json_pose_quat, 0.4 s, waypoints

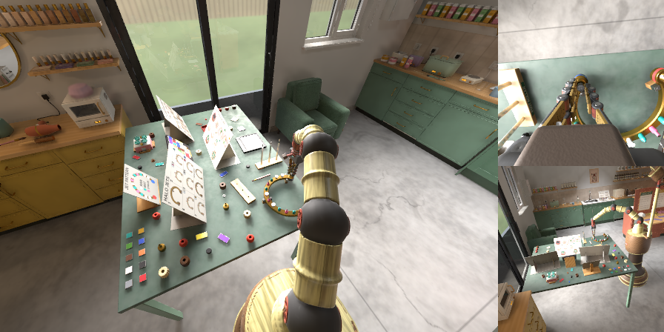R 654 -417 86, 0 0 -100, -100 4 0, 16. Base. Camera 54 152 950, 64 -28 -72, -41 -91 0
{"arm": {"position": [0.654, -0.417, 0.086], "rotation": [0.000, -0.694, 0.720, -0.001], "gripper": 0.016}, "base": [0.000, 0.000, 0.000]}

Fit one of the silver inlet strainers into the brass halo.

{"arm": {"position": [0.654, -0.417, 0.078], "rotation": [0.000, -0.694, 0.720, -0.002], "gripper": 0.028}}
